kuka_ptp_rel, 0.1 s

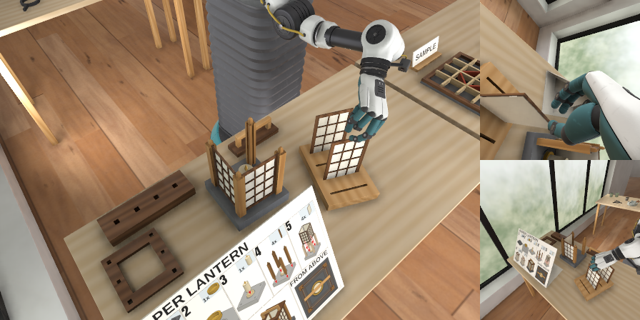R joints 53 -2 52 -44 -78 19, 651 -335 203, -19 -46 -87, 89 -46 5, 17, tips 15 31 125, 24 63 126, 6 62 125, -10 41 66, -21 39 59. Torso joints 368. Base. Camera 896 -908 833, -47 39 -79, 67 74 -3

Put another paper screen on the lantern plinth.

PTP_REL {A1 -0.61, A2 0.02, A3 -0.56, A4 -0.19, A5 0.86, A6 0.81}
GRIP(17.0)
